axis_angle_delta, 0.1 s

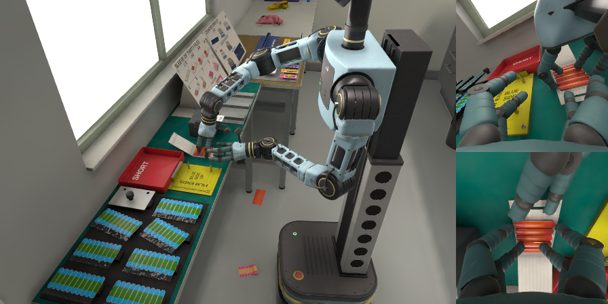R 554 -70 821, 18 -2 -98, 12 99 0, 62, tips 19 -34 131, 19 43 131, -19 20 131, -19 -20 131. L 511 11 854, 99 -1 -16, -8 -91 -40, 103, tips 19 88 118, 19 -31 131, -19 -15 131, -19 64 132. Base. Camera 335 1083 1675, 9 -79 -60, -100 -8 -3

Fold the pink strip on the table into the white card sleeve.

right position: 0.0 0.0 0.0; gripper: 5.7; thumb: 0.0 0.2 0.0; index: 0.0 -0.3 0.0; middle: 0.0 0.0 0.0; ring: 0.0 0.0 0.0
left position: 0.0 0.1 -0.1; rotation: 0.97 0.05 0.24 0.5; gripper: 10.4; thumb: 0.0 -0.1 0.0; index: 0.0 0.0 0.0; middle: 0.0 0.0 0.0; ring: 0.0 0.0 0.0
base: 0.0 0.0 0.0
